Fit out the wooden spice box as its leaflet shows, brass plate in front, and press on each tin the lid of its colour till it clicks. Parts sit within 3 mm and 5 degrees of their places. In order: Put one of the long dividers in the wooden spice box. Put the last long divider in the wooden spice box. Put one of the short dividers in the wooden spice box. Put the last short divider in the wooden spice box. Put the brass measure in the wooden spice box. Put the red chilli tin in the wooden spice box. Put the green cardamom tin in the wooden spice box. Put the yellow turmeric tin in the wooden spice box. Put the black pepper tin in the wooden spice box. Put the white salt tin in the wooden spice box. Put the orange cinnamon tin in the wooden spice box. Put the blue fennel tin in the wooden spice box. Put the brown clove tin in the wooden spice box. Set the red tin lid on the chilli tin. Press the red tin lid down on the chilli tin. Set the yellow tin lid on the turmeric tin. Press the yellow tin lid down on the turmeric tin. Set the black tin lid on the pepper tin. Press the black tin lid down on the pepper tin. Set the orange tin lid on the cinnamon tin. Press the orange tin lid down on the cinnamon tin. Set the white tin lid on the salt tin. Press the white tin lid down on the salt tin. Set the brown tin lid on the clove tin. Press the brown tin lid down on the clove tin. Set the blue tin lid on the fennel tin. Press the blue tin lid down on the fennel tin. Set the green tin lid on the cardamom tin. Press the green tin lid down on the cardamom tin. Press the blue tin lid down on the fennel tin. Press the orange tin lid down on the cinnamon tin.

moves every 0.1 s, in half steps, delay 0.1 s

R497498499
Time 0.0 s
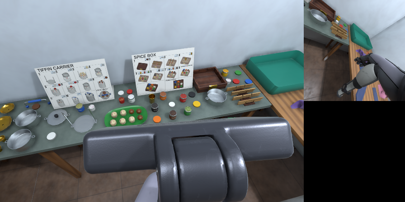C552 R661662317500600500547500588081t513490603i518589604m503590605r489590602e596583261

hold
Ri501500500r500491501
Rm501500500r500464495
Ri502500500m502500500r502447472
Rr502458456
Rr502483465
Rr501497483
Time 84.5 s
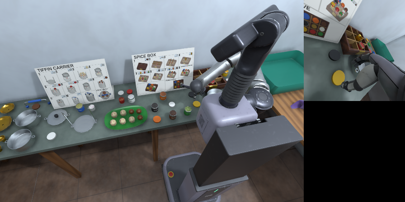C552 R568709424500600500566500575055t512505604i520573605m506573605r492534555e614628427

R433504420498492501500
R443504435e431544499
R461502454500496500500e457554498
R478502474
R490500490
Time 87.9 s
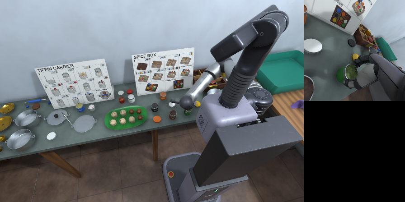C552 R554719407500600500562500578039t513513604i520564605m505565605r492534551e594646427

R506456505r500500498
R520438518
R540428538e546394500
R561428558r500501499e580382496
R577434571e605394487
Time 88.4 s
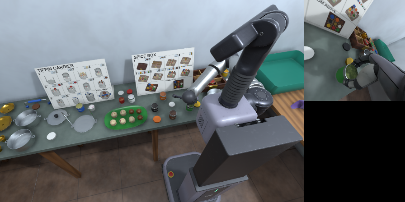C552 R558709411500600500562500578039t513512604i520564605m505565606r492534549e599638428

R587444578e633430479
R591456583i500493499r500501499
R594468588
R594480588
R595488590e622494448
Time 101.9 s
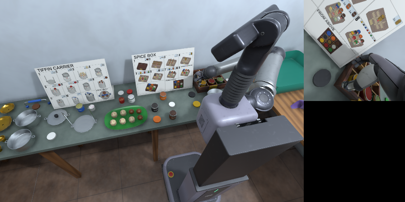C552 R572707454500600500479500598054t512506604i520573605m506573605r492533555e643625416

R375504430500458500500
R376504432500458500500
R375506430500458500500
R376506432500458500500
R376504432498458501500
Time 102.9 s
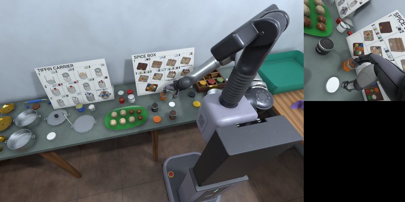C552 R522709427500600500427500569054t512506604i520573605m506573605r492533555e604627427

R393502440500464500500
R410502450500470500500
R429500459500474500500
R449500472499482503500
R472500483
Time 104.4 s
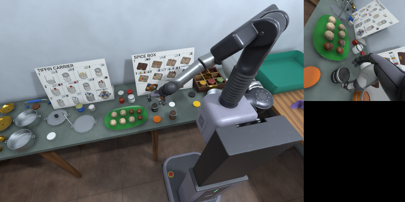C552 R500710415499600500412500548054t512506604i520573605m506573605r492533555e583629424

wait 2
R500532500
R499558498t501505500i500495500m500496500
R499562498t501506500i500494500m500495500
R499540498t500506500m500495500
Rt500505500i500495500m500495500
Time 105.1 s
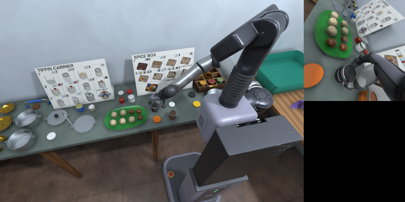C552 R500718415500600500412500548046t513510604i520568605m506569605r492533555e582634424

Rt500504500i500495500m500495500
Rt500499500i499500500m500499500
Rt500505500i499498500m499498499
Rt501512499i499496500m499495499r500500498
Rt501516498i500493499m500493498
Rr500500497
Rt501515497i499492499m500492498
Rr500500498
Rr500500498
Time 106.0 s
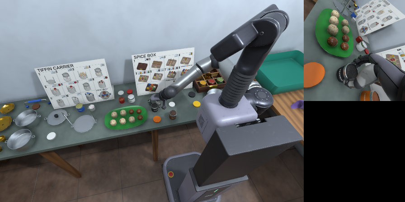C552 R500719415500600500412500548039t513513604i520566605m505566605r492533552e582636424

R500492500r500500498
R500476500
R500450500r500501498
R499424498502500499500
R513408505
R537404518t500514498r500501498e554430502
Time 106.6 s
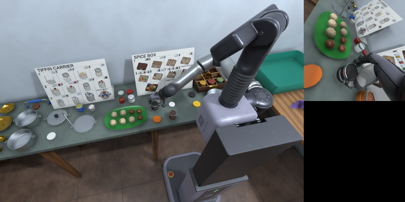C552 R500713415499600500412500548039t513514604i520566605m505566605r492534549e583631424

R566420537
R592448553
R609474561
R617490565
R618496567499500498500
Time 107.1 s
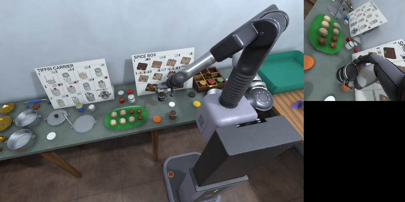C552 R513699423500600501412499548039t512513604i520565605m505565605r492535547e599619425

R618498567
R618498567
R618498567
R618498567
R617498565e581478462
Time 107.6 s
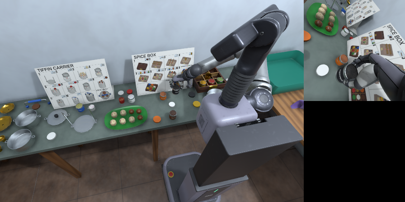C552 R535698435500600500412500548039t512513604i520565605m505565605r492535547e622615422

R617498565e572478460
R617498565e571490461
R617498568e579514463
R617498568e591546462
R615498572
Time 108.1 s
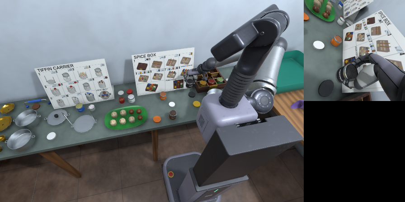C552 R560698449500600500412500548039t512513604i520565605m505565605r492535547e638612414

R608498576
R591498581
R566498586
R539498582
R514498573
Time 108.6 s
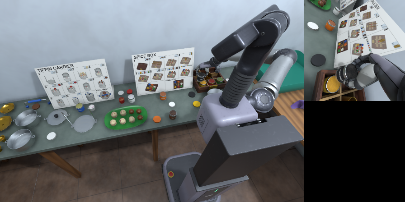C552 R583698467500600500412500548039t512513604i520565605m505565605r492535547e651624409

R500498553
hold
R495498511
hold
hold
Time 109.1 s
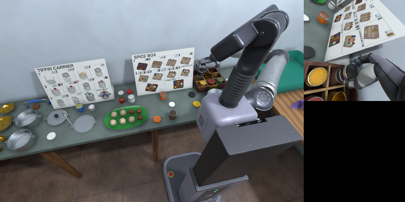C552 R585698478500600500412500548039t512513604i520565605m505565605r492535547e647627413

R499498498
hold
hold
hold
R498496497
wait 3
R499516498
R499536498497500499500
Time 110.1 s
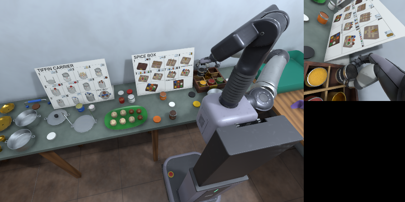C552 R585698478500600500412500548039t512513604i520565605m505565605r492535547e647627413

R499558498
R499566498t501515497m500493499r500501500
R499564498
R499556498
R499542498
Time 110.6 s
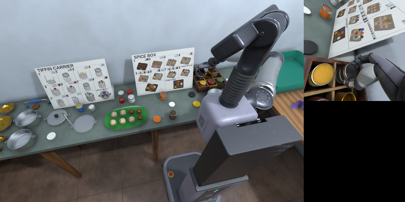C552 R585709478500600499412501548039t512513604i520565605m505566605r492536547e645632415

R499530498
R499516498
hold
hold
hold
hold
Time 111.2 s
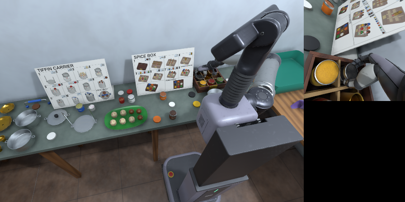C552 R585715478500600499412501548039t512513604i520565605m505566605r492536547e644635416

Rt501511498i499494499m500495499
R499498498t500504500i500498500m500498500
Rt500499500i500501500m500501500
Rt500498500i500502500m500502500
Rt500497500i500504500m500504500
Rt500496500i500504500m500504500
Rr500499504
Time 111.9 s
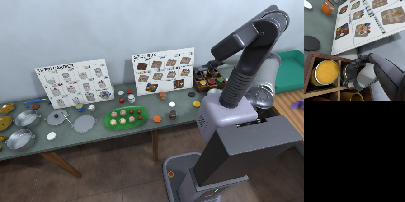C552 R585715478500600499412501548045t512510604i520568605m505568606r492536547e644635416

Rt501498500i500502500
R497486499r500499504
R499468498r500499504
R498452487t500498500i500502500m500502500r500499504e517478486
R497448463503500501500r500499503
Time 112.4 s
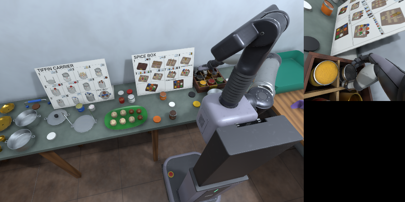C552 R585714478500600499412501548051t512507604i520571605m505571606r492535551e644634416

R495458440
R493474422r500500501
R492488418m500501500
R492496425
R494500446
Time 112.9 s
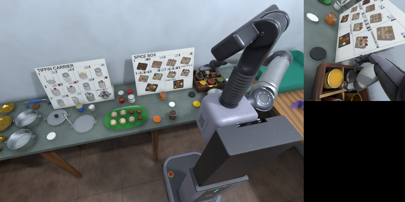C552 R585706468500600500412500548054t512506604i520573605m505573606r492534555e651627410

R496500469
hold
hold
hold
hold
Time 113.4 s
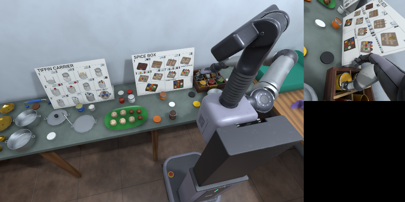C552 R584706460500600500412500548055t512506604i520573605m505573606r492534555e652624408

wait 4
B500502500
B499507500
B498516500
B498525500
B497534500
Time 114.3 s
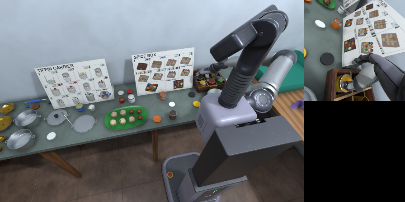C552 R582706459500600500412500548055t512506604i520573605m505573606r492534555e649624407

B496541500
B495548500
R498498497 B495555500
B494561500
B494566500
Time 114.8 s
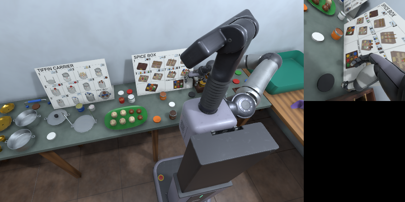C552 R560706453500600500412500548055t512506604i520573605m505573606r492534555e628624401

B494569500
B493572500
B493574500
B493575500
B493575500
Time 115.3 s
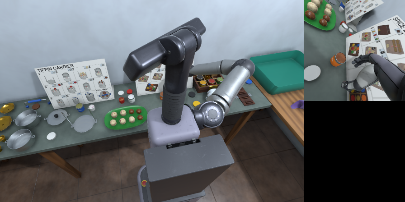C552 R530706444500600500412500548055t512506604i520573605m505573606r492534555e594624391

B493573500
B493571500
B494567500
B494563500
B495557500
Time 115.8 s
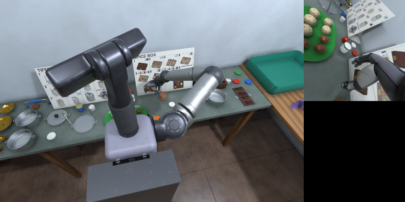C552 R493706433500600500412500548055t512506604i520573605m505573606r492534555e559624380

B495551500
B496544500
B496537500
B497529500
B498520500
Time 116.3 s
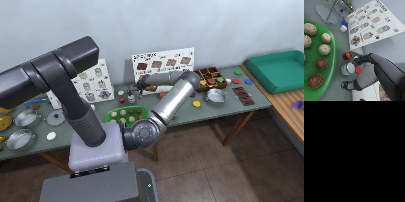C552 R466706424500600500412500548055t512506604i520573605m505573606r492534555e534624373

B499511500
hold
hold
hold
hold
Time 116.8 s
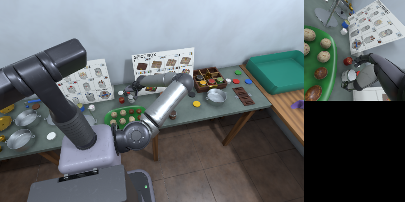C552 R461706423500600500412500548055t512506604i520573605m505573606r492534555e529624371

hold
R494504516
R492510534
R491514550
R488516554
